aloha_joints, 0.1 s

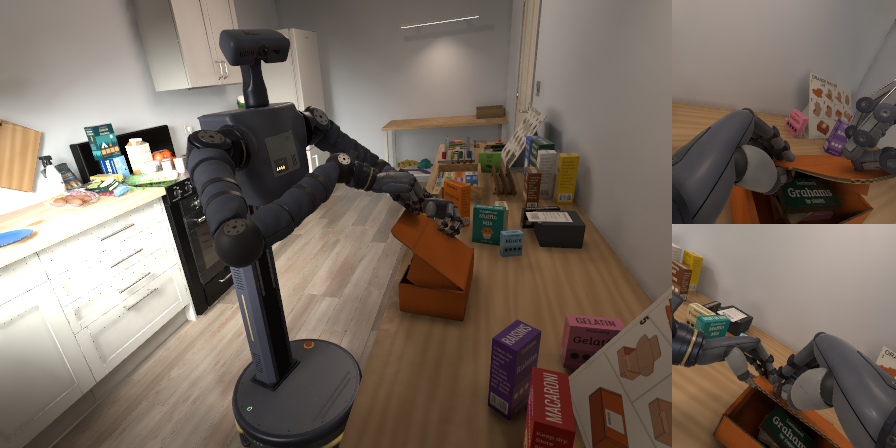R joints 62 35 -70 124 23 -64 68, 515 13 1065, 30 35 -89, 85 33 41, 0, tips 15 42 124, 21 52 126, 4 51 125, -12 51 122, -28 52 110. L joints 33 41 -54 105 9 -14 103, 576 40 999, 24 -88 -41, -95 -12 -30, 5, tips 11 -35 124, 20 -48 121, 4 -61 124, -11 -68 122, -21 -69 109. Torso joints 745. Base. Camera 842 -834 1401, -52 77 -38, 85 52 -10
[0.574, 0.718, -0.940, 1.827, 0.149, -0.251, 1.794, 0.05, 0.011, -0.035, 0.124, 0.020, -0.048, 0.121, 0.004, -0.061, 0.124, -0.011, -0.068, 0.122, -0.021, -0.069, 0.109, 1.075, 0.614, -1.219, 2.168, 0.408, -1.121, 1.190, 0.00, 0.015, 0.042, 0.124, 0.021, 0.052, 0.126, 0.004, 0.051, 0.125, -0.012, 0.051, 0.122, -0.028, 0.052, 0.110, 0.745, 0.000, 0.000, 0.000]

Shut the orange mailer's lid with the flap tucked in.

[0.588, 0.715, -0.965, 1.801, 0.177, -0.248, 1.803, 0.00, 0.019, -0.066, 0.110, 0.020, -0.045, 0.120, 0.004, -0.053, 0.121, -0.012, -0.061, 0.120, -0.028, -0.065, 0.109, 1.076, 0.613, -1.219, 2.157, 0.413, -1.113, 1.186, 0.00, 0.015, 0.046, 0.123, 0.021, 0.048, 0.124, 0.004, 0.050, 0.124, -0.012, 0.052, 0.122, -0.028, 0.053, 0.110, 0.744, 0.000, 0.000, 0.000]
